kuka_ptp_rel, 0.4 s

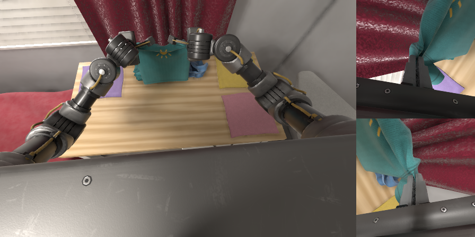R joints 44 17 -45 100 -37 -81 -4, 665 -110 1137, 79 0 -61, 61 -3 79, 3. L joints 37 16 -42 103 -6 -81 -38, 666 127 1137, 79 0 -61, -61 -3 -79, 3. Torso joints 945. Base. Camera 109 -5 1617, 40 -4 -91, -9 -100 0

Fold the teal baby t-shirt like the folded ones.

R: PTP_REL {A1 -0.24, A2 3.62, A3 -8.02, A4 3.22, A5 3.85, A6 -0.06, A7 3.04}
R: GRIP(0.0)
L: PTP_REL {A1 0.31, A2 5.06, A3 -9.56, A4 2.97, A5 4.15, A6 0.49, A7 4.65}
L: GRIP(0.5)
